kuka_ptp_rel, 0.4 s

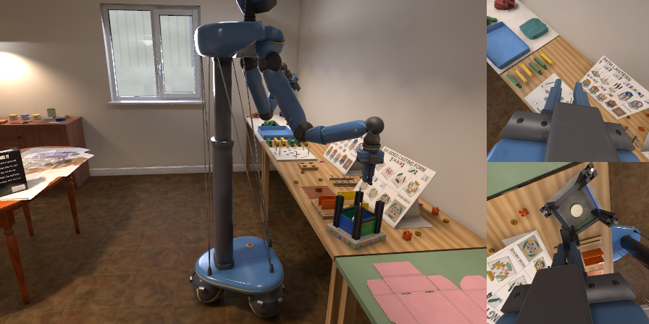R joints 52 29 81 -1 -108 50, 398 -627 1045, 0 -2 -100, -98 21 -1, 11. L joints 30 20 142 0 -112 0, 482 449 1314, 66 38 -65, 50 -87 0, 26. Torso joints 834. Base. Camera -366 -1728 1523, 20 93 -31, 98 -21 1

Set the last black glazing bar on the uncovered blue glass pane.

R: PTP_REL {A1 8.42, A2 -3.45, A3 6.55, A4 -0.91, A5 -0.34, A6 -25.83}
R: GRIP(0.0)
L: PTP_REL {A1 0.22, A2 0.02, A3 -0.36, A4 0.21, A5 0.26, A6 -0.03}
